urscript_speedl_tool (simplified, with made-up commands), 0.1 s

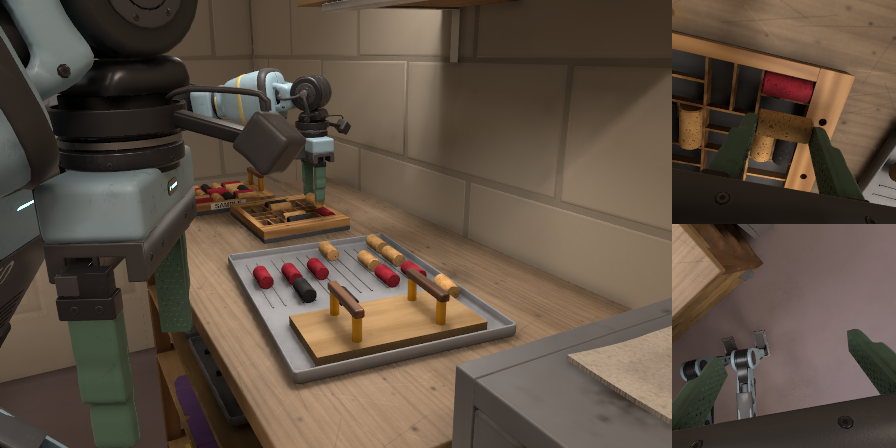R -115 176 299, 0 100 0, 3 0 -100, 110. L -52 292 1165, 0 100 0, 44 0 -90, 48. Base. Camera 369, -1 30 95, 100 2 0

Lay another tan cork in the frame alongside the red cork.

right: speedl(in_tool([0.000, 0.000, 0.000, 0.00, 0.00, 0.00]), a=5)
right: rq_move(0)
left: speedl(in_tool([0.000, 0.000, 0.000, 0.00, 0.00, 0.00]), a=5)
left: rq_move(152)
set_base([0.000, 0.000, 0.00])
